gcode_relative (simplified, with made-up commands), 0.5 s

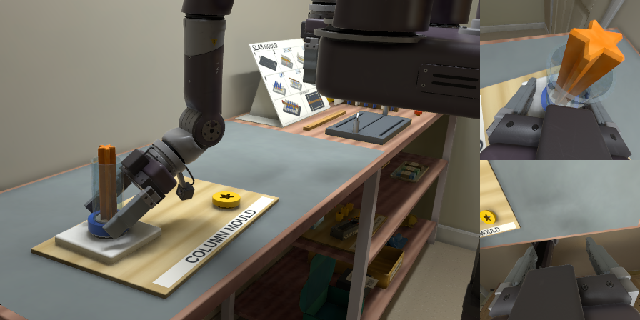R 296 -289 245, 0 0 -100, 0 -100 0, 94. L 445 240 54, 37 70 -61, 88 -47 0, 86. Base. Camera -110 803 410, 46 -83 -31, -87 -49 5

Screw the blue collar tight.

T1 G91 G1 X0.4 Y0.6 Z0.1
T2 G91 G1 X-4.3 Y-2.1 Z-0.6 A-0.6 B0.6 C37.2 S86.1
